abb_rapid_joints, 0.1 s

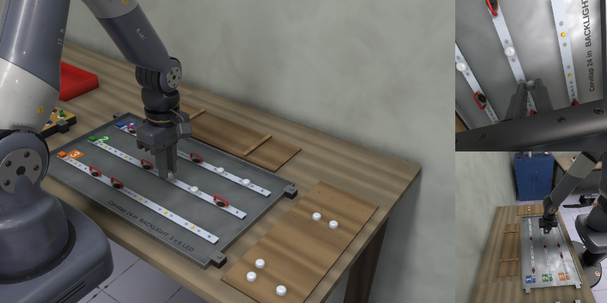R joints -1 36 113 -1 31 -88, 399 4 47, 0 -1 -100, -100 1 0, 16. Torso joints 533. Base. Camera -195 -599 640, 67 50 -55, 60 -80 1
MoveAbsJ [-0.9,35.9,113.0,-0.7,30.8,-87.9], vmax, fine, tool0;
g_MoveTo 15.7;
Set_torso [532.5];
Set_base [0.0,0.0,0.0];

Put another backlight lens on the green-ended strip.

MoveAbsJ [-9.5,37.1,110.5,-0.1,32.1,-79.9], vmax, fine, tool0;
g_MoveTo 0.0;
